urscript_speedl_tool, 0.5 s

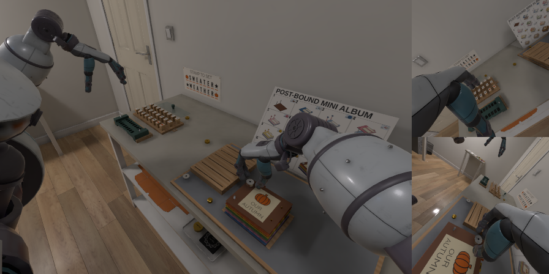R 133 471 463, -1 100 3, -65 -3 76, 34, tips 22 31 153, 34 85 154, 9 85 155. L -423 269 823, 0 100 0, -76 0 -65, 119, tips 21 14 152, 30 -130 154, 6 -130 154. Base. Camera 1353, -2 55 83, 100 3 0

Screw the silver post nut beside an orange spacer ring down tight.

speedl(in_tool([0.001, 0.006, 0.000, 0.01, 0.06, -2.02]), a=5) # right
rq_move(183) # right
set_thumb([0.000, 0.000, 0.000]) # right
set_index([0.000, 0.000, 0.000]) # right
set_middle([0.000, 0.000, 0.000]) # right
speedl(in_tool([0.000, 0.000, 0.000, 0.00, 0.00, 0.00]), a=5) # left
rq_move(0) # left
set_thumb([0.000, 0.000, 0.000]) # left
set_index([0.000, 0.000, 0.000]) # left
set_middle([0.000, 0.000, 0.000]) # left
set_base([0.000, 0.000, 0.000])
